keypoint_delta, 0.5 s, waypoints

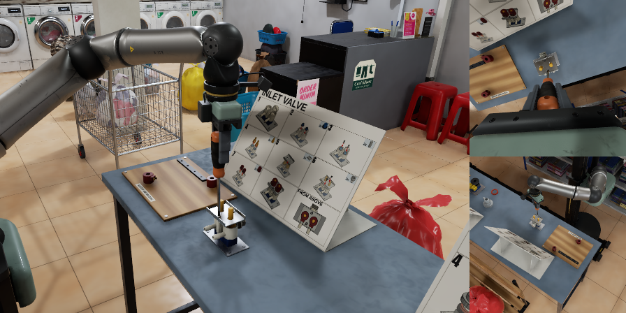R -19 362 782, 0 100 0, 34 0 -94, 32. Base. Camera 582, 1 43 90, 100 -3 0

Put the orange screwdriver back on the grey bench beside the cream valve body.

R501456495499499497502500510 B500500500
